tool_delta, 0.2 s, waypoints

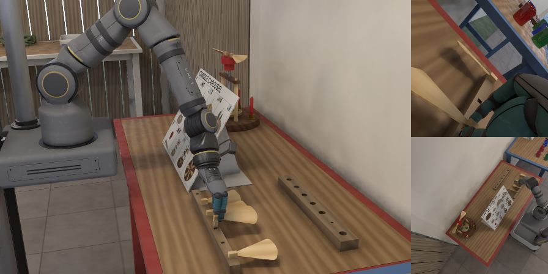R 20 536 963, 0 100 0, 24 0 -97, 0, tips 13 30 103, 13 48 104, 5 37 54. Base. Camera 594, -1 34 94, 100 2 0

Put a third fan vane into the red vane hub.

R522454431500500498499t500506498i500494498m500501499 B500499500
